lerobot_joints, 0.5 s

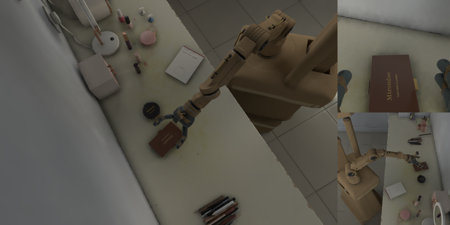R joints -61 49 67 -40 9 122, 363 505 79, 49 70 -53, 85 -52 10, 100, tips 0 -58 122, 10 57 123, -10 57 123. Torso joints 253. Camera 242 667 982, 15 -26 -95, -96 -27 -8
{"j1.pos": -60.8, "j2.pos": 48.5, "j3.pos": 66.8, "j4.pos": -40.4, "j5.pos": 9.4, "j6.pos": 122.2, "grip.pos": 95, "thumb_x.pos": 0.0, "thumb_y.pos": -58.0, "thumb_z.pos": 121.8, "index_x.pos": 9.7, "index_y.pos": 56.8, "index_z.pos": 123.1, "middle_x.pos": -9.7, "middle_y.pos": 56.8, "middle_z.pos": 123.1, "t1.pos": 252.9}

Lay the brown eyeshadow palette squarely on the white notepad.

{"j1.pos": -60.7, "j2.pos": 55.2, "j3.pos": 58.8, "j4.pos": -35.2, "j5.pos": 10.6, "j6.pos": 116.3, "grip.pos": 93, "thumb_x.pos": 0.0, "thumb_y.pos": -57.6, "thumb_z.pos": 121.7, "index_x.pos": 9.7, "index_y.pos": 55.8, "index_z.pos": 123.1, "middle_x.pos": -9.7, "middle_y.pos": 55.8, "middle_z.pos": 123.1, "t1.pos": 253.0}
